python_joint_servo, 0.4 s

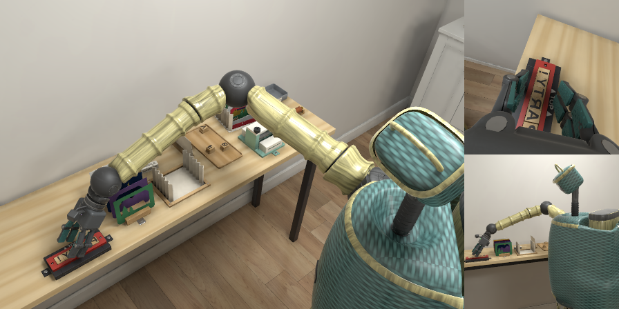R joints 109 25 61 88 106 34 4, 908 49 61, 36 47 -80, 80 -60 0, 58. Torso joints 506. Base. Camera 327 723 1179, 13 -72 -68, -97 -23 6
arm.servo_j([1.900, 0.441, 1.063, 1.533, 1.853, 0.597, 0.066])
arm.gripper.move(0.058)
torso.move(0.506)
base.move(0.000, 0.000, 0.000)

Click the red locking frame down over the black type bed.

arm.servo_j([1.996, 0.473, 1.097, 1.565, 1.928, 0.684, 0.046])
